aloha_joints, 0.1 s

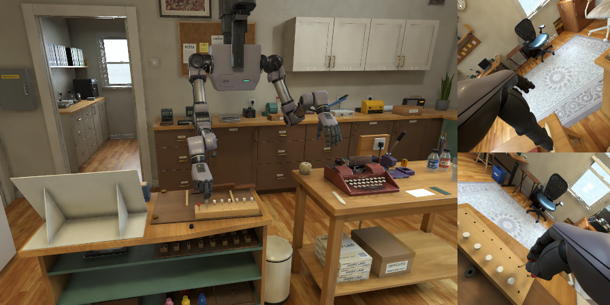R joints 26 0 63 7 -53 -12, 629 -249 957, 1 0 -100, 99 16 1, 4, tips 15 35 124, 21 53 125, 5 55 125, -11 40 61, -27 37 55. L joints 6 21 119 18 -86 10, 488 351 1126, 0 0 -100, -100 0 0, 96, tips 15 12 123, 26 -105 124, 5 -106 125, -16 -106 122, -40 -102 103. Torso joints 666. Base. Camera 1685 -349 1478, -94 17 -30, 18 98 -1
[0.099, 0.373, 2.073, 0.318, -1.496, 0.178, 1.00, 0.015, 0.012, 0.123, 0.026, -0.105, 0.124, 0.005, -0.106, 0.125, -0.016, -0.106, 0.122, -0.040, -0.102, 0.103, 0.456, -0.008, 1.104, 0.115, -0.919, -0.202, 0.04, 0.015, 0.035, 0.124, 0.021, 0.053, 0.125, 0.005, 0.055, 0.125, -0.011, 0.040, 0.061, -0.027, 0.037, 0.055, 0.666, 0.000, 0.000, 0.000]

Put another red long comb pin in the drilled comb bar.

[0.098, 0.372, 2.074, 0.317, -1.497, 0.178, 1.00, 0.015, 0.012, 0.123, 0.026, -0.105, 0.124, 0.005, -0.106, 0.125, -0.016, -0.106, 0.122, -0.040, -0.102, 0.103, 0.416, 0.016, 1.291, 0.104, -1.070, -0.140, 0.00, 0.016, 0.047, 0.121, 0.021, 0.048, 0.123, 0.005, 0.051, 0.123, -0.011, 0.040, 0.058, -0.027, 0.037, 0.053, 0.666, 0.000, 0.000, 0.000]
